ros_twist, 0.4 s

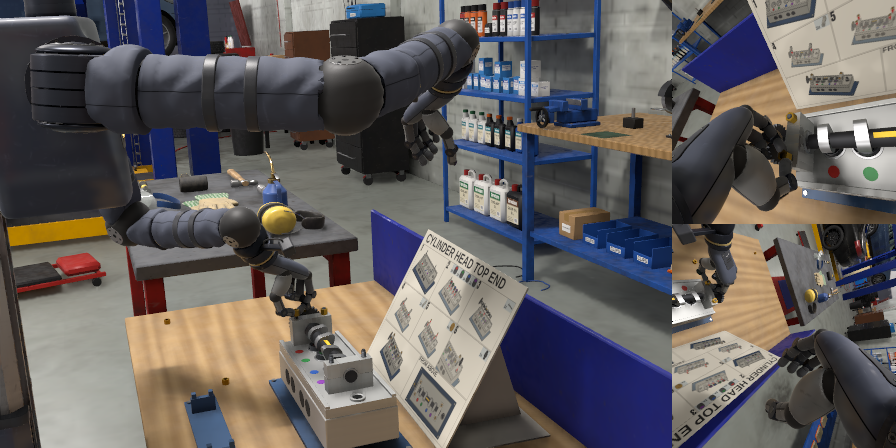R 640 -51 1234, 37 12 -92, -38 92 -4, 44, tips 15 17 124, 21 76 126, 4 76 125, -12 77 122, -27 78 110. L 416 118 930, 0 0 -100, -89 -46 0, 3, tips 18 -34 106, 18 -57 108, 6 -45 62, -10 -43 56, -22 -42 51. Base. Camera 53 -1274 1452, 30 92 -23, 95 -32 -5

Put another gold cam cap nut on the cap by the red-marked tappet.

right_twist: {linear: {x: 0.000, y: 0.000, z: 0.000}, angular: {x: 0.00, y: 0.00, z: 0.00}}
right_gripper: {position: 0.044}
right_thumb: {thumb_x: 0.000, thumb_y: 0.000, thumb_z: 0.000}
right_index: {index_x: 0.000, index_y: 0.000, index_z: 0.000}
right_middle: {middle_x: 0.000, middle_y: 0.000, middle_z: 0.000}
right_ring: {ring_x: 0.000, ring_y: 0.000, ring_z: 0.000}
right_little: {little_x: 0.000, little_y: 0.000, little_z: 0.000}
left_twist: {linear: {x: 0.006, y: -0.003, z: -0.003}, angular: {x: 0.00, y: 0.01, z: -1.82}}
left_gripper: {position: 0.000}
left_thumb: {thumb_x: 0.000, thumb_y: 0.000, thumb_z: 0.000}
left_index: {index_x: 0.000, index_y: 0.000, index_z: 0.000}
left_middle: {middle_x: 0.000, middle_y: 0.000, middle_z: 0.000}
left_ring: {ring_x: 0.000, ring_y: 0.000, ring_z: 0.000}
left_little: {little_x: 0.000, little_y: 0.000, little_z: 0.000}
cmd_vel: {linear: {x: 0.000, y: 0.000}, angular: {z: 0.000}}
